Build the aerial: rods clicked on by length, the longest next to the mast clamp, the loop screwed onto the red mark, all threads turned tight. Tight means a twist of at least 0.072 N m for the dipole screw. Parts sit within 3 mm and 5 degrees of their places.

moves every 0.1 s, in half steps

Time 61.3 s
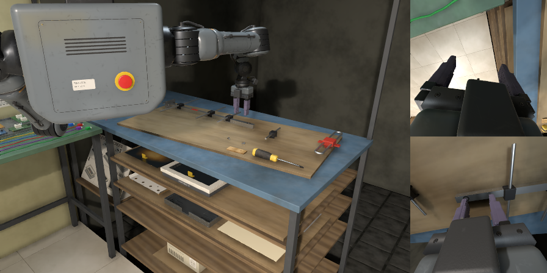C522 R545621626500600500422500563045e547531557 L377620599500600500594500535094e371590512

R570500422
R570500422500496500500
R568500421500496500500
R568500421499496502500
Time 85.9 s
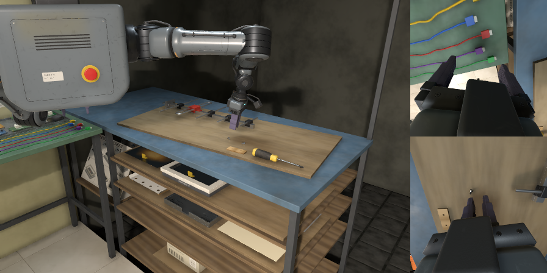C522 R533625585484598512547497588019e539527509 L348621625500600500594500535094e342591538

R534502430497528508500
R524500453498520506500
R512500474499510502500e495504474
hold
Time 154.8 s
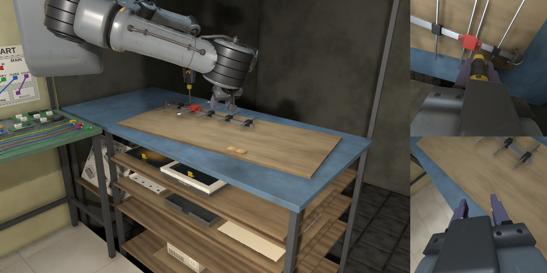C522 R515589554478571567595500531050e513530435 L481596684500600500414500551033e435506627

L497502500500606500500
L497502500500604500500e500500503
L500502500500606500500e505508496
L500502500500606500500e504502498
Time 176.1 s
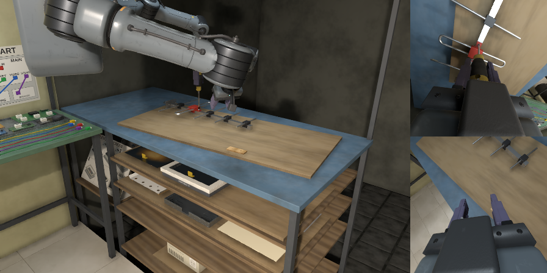C522 R515589554478571567595500531050e513530435 L494596672500600500443500418033e440504625

L498504499500608500500e500504497
L498504499500608500500
L498504499500606500500e503504500
L498504499500606500500
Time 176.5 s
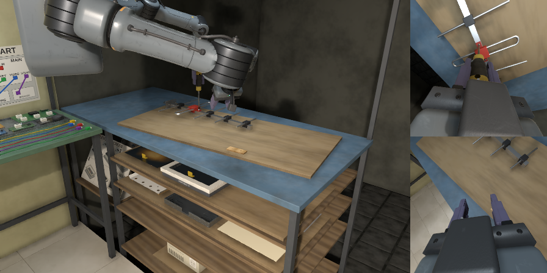C522 R515589554478571567595500531050e513530435 L494596672500600499401500486033e440504625

L498504499502606501500e501502498
L498504499500606500500e502508497
L497504500500606500500e502506501
L498504499500606500500
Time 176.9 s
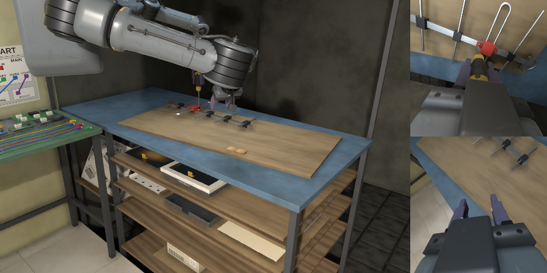C522 R515589554478571567595500531050e513530435 L494596672500600499422501562033e440504625

L498504499500606500500e500498497
L498504499500606500500e503504500
L498504499500606500500e501502498
L497504500500606500500e502502501
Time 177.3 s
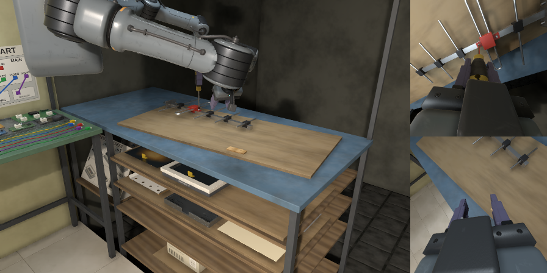C522 R515589554478571567595500531050e513530435 L494596672500600499491501600033e440503624

L497502500500596500500e502506501
L498496499500546500500
L498490499500486500500
L499488502500436500500
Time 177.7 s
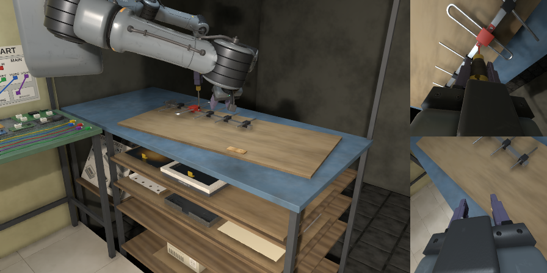C522 R515589554478571567595500531050e513530435 L493595672500600500525500597033e439504625

L500494503502406501500
L500500500502394501500
L501500498500392500500
L500498500500392500500e505508496
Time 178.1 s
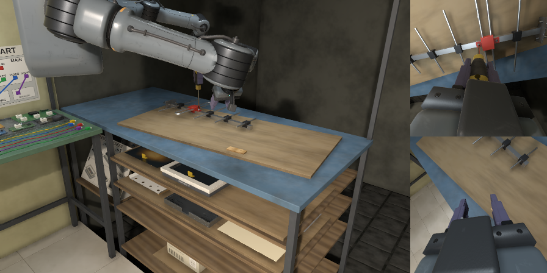C522 R515589554478571567595500531050e513530435 L493594672500600500450500587033e440507624

L500500500500392500500e503502500
L502500501500392500500e501498498
L499500502500392500500e499498502
L500498500500392500500e499500502
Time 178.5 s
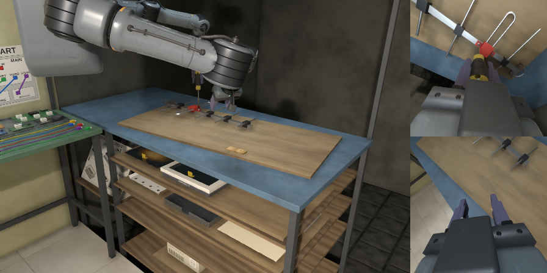C522 R515590554478571567595500531050e513530435 L493594672500600500402500522033e441507624

L500498500500392500500e499500502
L500500500500392500500e499500502
L500500500499390502500e501496498
L498500499499390502500
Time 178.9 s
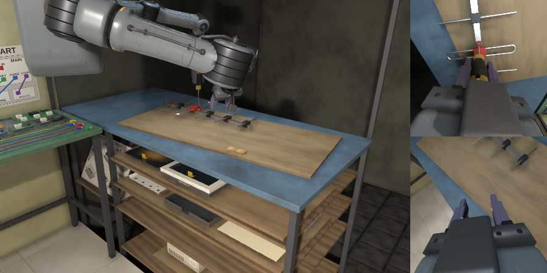C522 R515590554478571567595500531050e513530435 L493595672500600500418500442033e440507624

L498498499502392501500e500504500
L500498500500392500500e500496500
L500500500500392500500
L500502500500392500500e499500502
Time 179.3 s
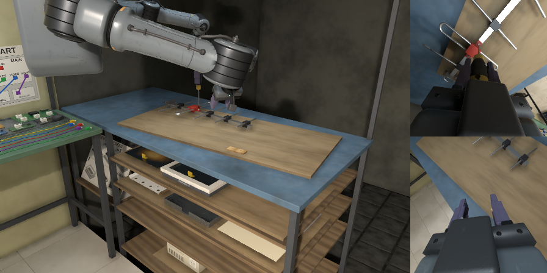C522 R515590554478571567595500531050e513530435 L493594672500600500488500401033e440507624

L500500500500392500500e499496502
L500498500500392500500e499498502
L500498500500390500500e499500502
L500500500500390500500e499500502
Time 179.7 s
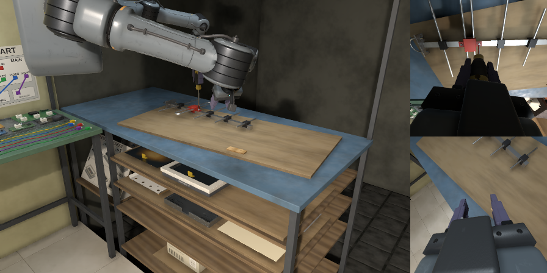C522 R515589554478571567595500531050e513529435 L493594672500600500566500425033e440507624

L500502500500396500500
L500506500500422500500e504508498
L500514500500452500500
L501512498500476500500
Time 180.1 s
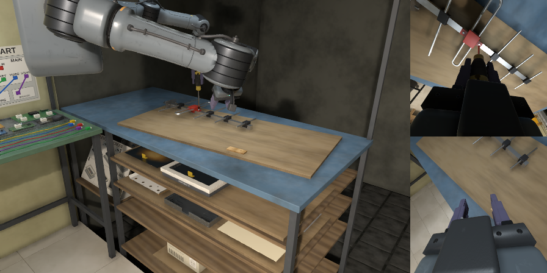C522 R515589554478571567595500531050e513530435 L493596672500600500597500475033e441508624

L498504499
hold
hold
L500504500500546500500
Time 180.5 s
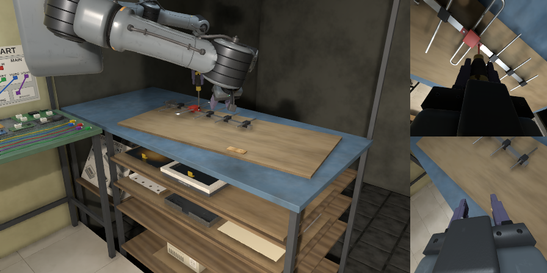C522 R515589554478571567595500531050e513530435 L493596672500600500598500478033e441509624

L500504500500592500500
L498504499500606500500e496486505
L498504499500608500500
L498504499500608500500
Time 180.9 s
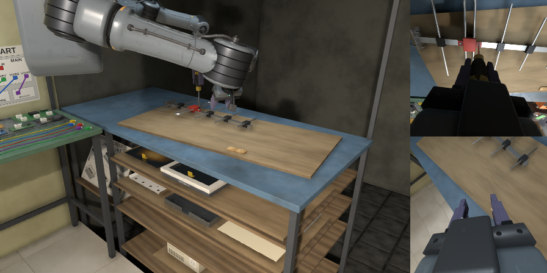C522 R515589554478571567595500531050e513529435 L493596672501600500557499418033e440506625

L498504499502608501500
L498504499502608501500
L498504499500608500500e498498499
L497504500500608500500
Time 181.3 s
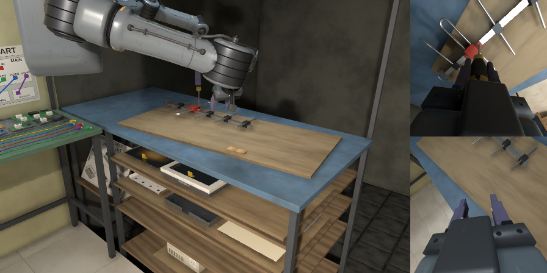C522 R515590554478571567595500531050e513530435 L494596672501600500480500402033e439504625

L498504499502608501500e503506500
L498504499502608501500
L497504500500606500500e503504500
L497504500500606500500
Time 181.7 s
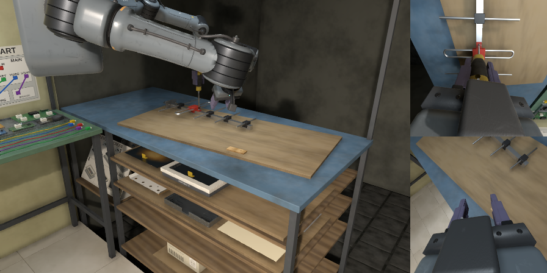C522 R515589554478571567595500531050e513529435 L494596672501600500415500447033e440504625

L498504499502608501500e502500501
L498504499502608501500
L497504500500606500500e503506500
L497504500500608500500
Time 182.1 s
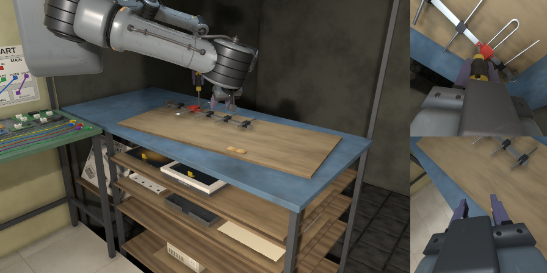C522 R515589554478571567595500531050e513530435 L494596672501600499403501526033e440504625

L498504499502608501500e501502498
L498504499502606501500
L497504500500606500500e501502498
L497504500500606500500e501506498
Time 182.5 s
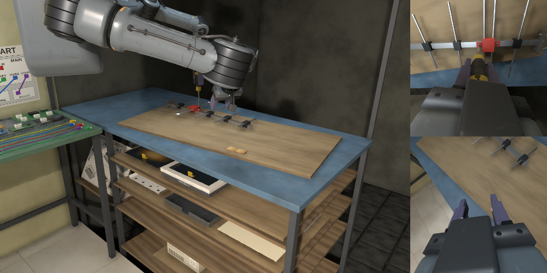C522 R515589554478571567595500531050e513530435 L494596672500600499453501588033e440503625

L498504499502606501500e501504498
L498504499502606501500e501504498
L497502500500596500500
L497496500500546500500
